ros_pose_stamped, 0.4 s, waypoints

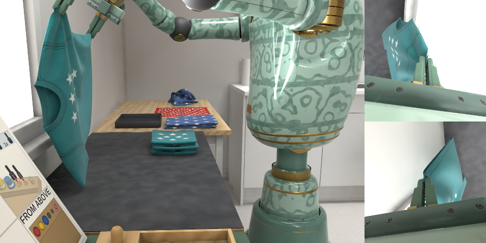R 661 -108 1248, 56 1 -83, -83 0 -56, 3. L 663 213 1290, 56 1 -83, 83 -3 56, 4. Base. Camera 415 1065 1180, -5 -98 -20, -100 5 -1
right_pose: {position: {x: 0.6613, y: -0.1079, z: 1.2482}, orientation: {x: -0.677, y: 0.675, z: -0.205, w: 0.211}}
right_gripper: {position: 0.0034}
left_pose: {position: {x: 0.6634, y: 0.2125, z: 1.2903}, orientation: {x: 0.686, y: 0.667, z: 0.212, w: 0.199}}
left_gripper: {position: 0.0040}
base: {forward: 0.0000, left: 0.0000, turn_left: 0.000}

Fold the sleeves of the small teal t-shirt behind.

right_pose: {position: {x: 0.6237, y: -0.1082, z: 1.2332}, orientation: {x: -0.682, y: 0.674, z: -0.198, w: 0.202}}
right_gripper: {position: 0.0002}
left_pose: {position: {x: 0.6257, y: 0.2121, z: 1.2753}, orientation: {x: 0.692, y: 0.665, z: 0.205, w: 0.193}}
left_gripper: {position: 0.0007}
